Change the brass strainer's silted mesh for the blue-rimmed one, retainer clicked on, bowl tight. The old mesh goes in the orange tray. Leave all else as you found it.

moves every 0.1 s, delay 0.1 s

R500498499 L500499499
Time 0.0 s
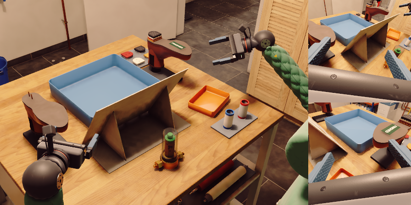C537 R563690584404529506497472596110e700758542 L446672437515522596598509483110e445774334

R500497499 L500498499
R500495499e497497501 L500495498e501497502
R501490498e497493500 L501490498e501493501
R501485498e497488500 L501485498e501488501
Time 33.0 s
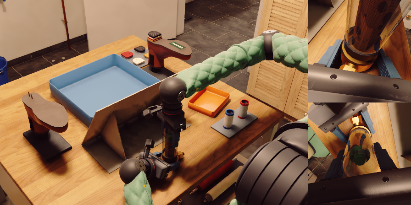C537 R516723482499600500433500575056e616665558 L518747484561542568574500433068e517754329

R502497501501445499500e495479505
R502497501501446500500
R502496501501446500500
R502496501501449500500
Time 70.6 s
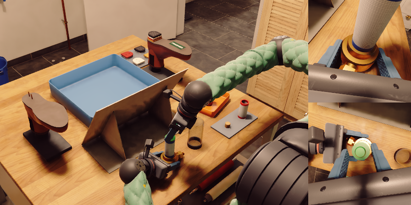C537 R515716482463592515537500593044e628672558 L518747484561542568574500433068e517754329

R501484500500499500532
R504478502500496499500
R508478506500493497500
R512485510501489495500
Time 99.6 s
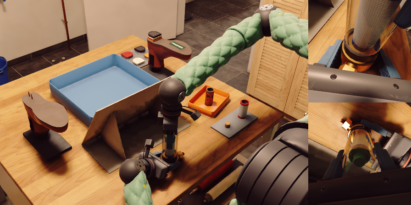C537 R516724482500600500491500400057e610643561 L518747484561542568574500433068e517754329

R501499500500542500500
R501499500500552500500
R501499499500556500500e502515498
R501499499500554500500
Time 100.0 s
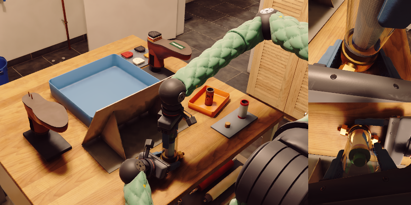C537 R516724483500600500436500424057e612648561 L518747484561542568574500433068e517754329

R501499499500554500500
R501499499500555500500
R501499499500555500500
R501499499500555500500e502515497
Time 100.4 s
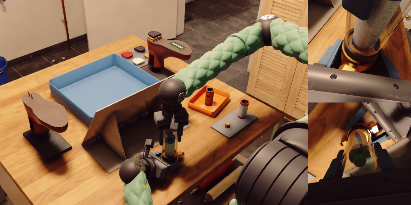C537 R516724483500600500400500492057e614655560 L518747484561542568574500433068e517754329

R501499499500554500500
R501499499500555500500
R501499499500554500500
R501499499500554500500
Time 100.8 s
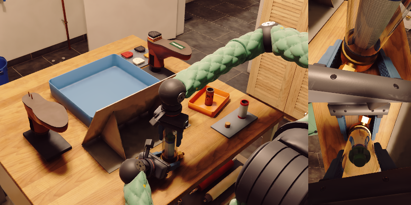C537 R516724483500600500425500566057e615662559 L518747484561542568574500433068e517754329

R501499499500554500500
R500499499500554500500e503517496
R500499499500555500500
R500499499500555501500
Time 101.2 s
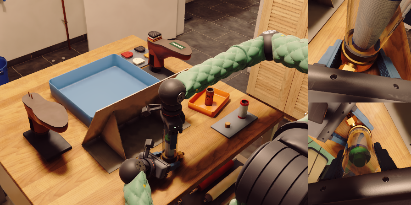C537 R516724482500600500494500600057e617669557 L518747484561542568574500433068e517754329

R500499500500554501500
R500499500500555501500
R501499500500555501500
R500499500500555500500e503519493
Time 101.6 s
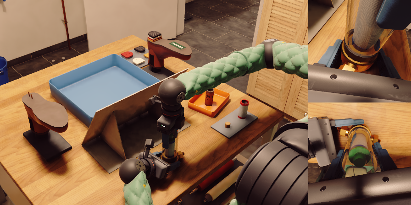C537 R516724482500600500566500575057e619678554 L518747484561542568574500433068e517754329

R500499500501554500500
R501499500501546500500
R501499500501538500500
R501499500501529500500
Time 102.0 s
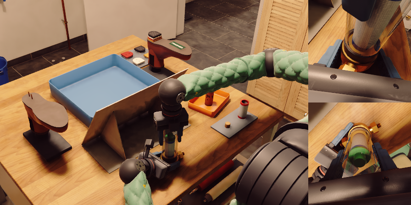C537 R516724482500600500599500512057e620685551 L518747484561542567574500433068e517754329

R501499500500522500500
R501499500500518500500
R501499500501514500500
R501499499501509500500
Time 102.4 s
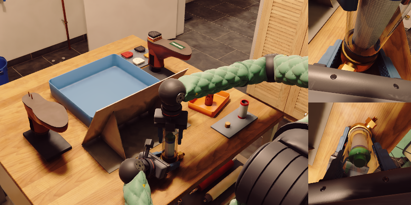C537 R516724483500600500599500484057e621688549 L518747484562542567573500432067e516754329

hold
hold
R500499499500502500523 L500500500500498500537
hold
